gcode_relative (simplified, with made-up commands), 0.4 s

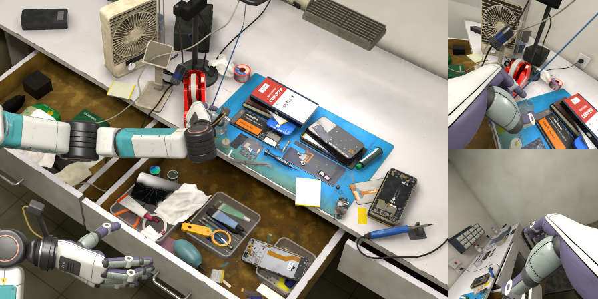R 509 -21 334, 64 71 -29, 76 -63 13, 93, tips 15 -10 122, 21 103 119, 4 105 123, -13 105 119, -28 101 98. L 559 570 83, 46 66 -59, 82 -57 0, 14, tips 15 -25 122, 15 -70 123, 7 -37 87, -9 -31 78, -18 -32 71. Camera 784 -730 1521, -10 63 -77, 98 21 5

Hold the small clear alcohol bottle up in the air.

T1 G91 G1 X0.0 Y-1.4 Z-0.8 A0.0 B0.0 C-0.1 S93.1
T2 G91 G1 X4.1 Y4.1 Z-3.1 A0.0 B0.0 C-0.1 S13.8
